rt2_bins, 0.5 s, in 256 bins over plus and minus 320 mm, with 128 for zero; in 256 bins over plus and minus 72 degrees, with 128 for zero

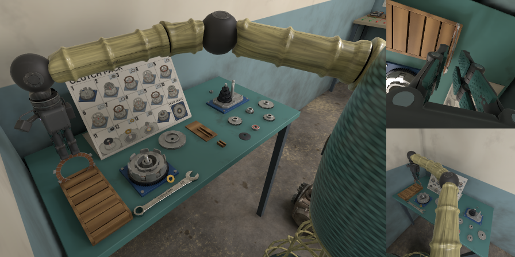R 781 362 144, 0 1 -100, 99 -16 0, 20. Base. Camera 179 522 597, 51 -62 -60, -78 -63 -1

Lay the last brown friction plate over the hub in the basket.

0 128 128 122 128 128 128 209 128 128 128
